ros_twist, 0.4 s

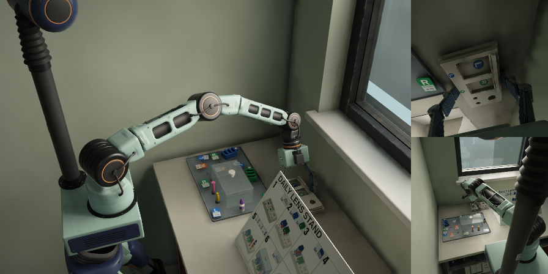R 689 42 19, 1 -42 -91, 100 3 0, 107. Base. Camera 63 -978 1110, 22 79 -58, 96 -29 -4

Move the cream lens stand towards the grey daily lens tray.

twist: {linear: {x: 0.001, y: -0.001, z: -0.007}, angular: {x: 0.01, y: 0.00, z: -0.02}}
gripper: {position: 0.124}
cmd_vel: {linear: {x: 0.000, y: 0.000}, angular: {z: 0.000}}
